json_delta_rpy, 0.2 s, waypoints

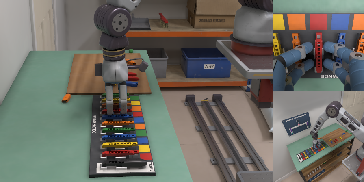R 757 283 25, -4 0 -100, -2 100 0, 18, tips 18 -17 146, 18 17 146, -18 17 146, -18 -17 146. Base. Camera 797 1325 511, -8 -92 -38, -100 8 2

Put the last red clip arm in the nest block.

{"arm": {"position": {"x": 0.0, "y": 0.0, "z": 7.7}, "thumb": {"thumb_x": 0.0, "thumb_y": 0.3, "thumb_z": 0.0}, "index": {"index_x": 0.0, "index_y": 0.5, "index_z": 0.0}, "middle": {"middle_x": 0.0, "middle_y": 1.9, "middle_z": 0.3}, "ring": {"ring_x": 0.0, "ring_y": -0.6, "ring_z": 0.1}}, "base": {"forward": 0.0, "left": -0.2, "turn_left": 0.0}}
